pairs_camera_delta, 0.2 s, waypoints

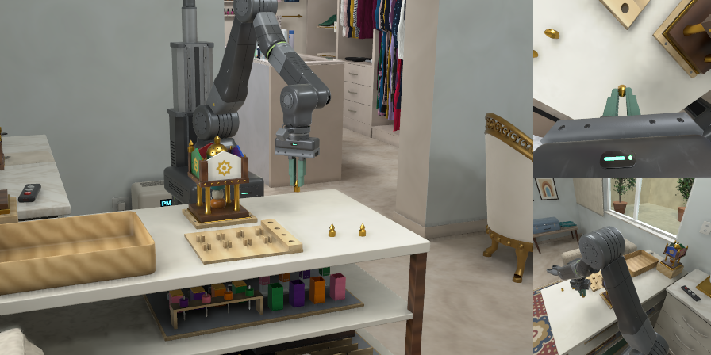R 82 10 1824, 1 97 25, -91 -10 40, 12. Base. Camera 564, 0 -97 -25

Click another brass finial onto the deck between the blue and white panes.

position x=-80 y=-82 z=-42 rotation rx=+0.2 ry=-0.2 rz=+0.8 grip=-12 | base forward=+0 left=+0 turn_left=+0.0
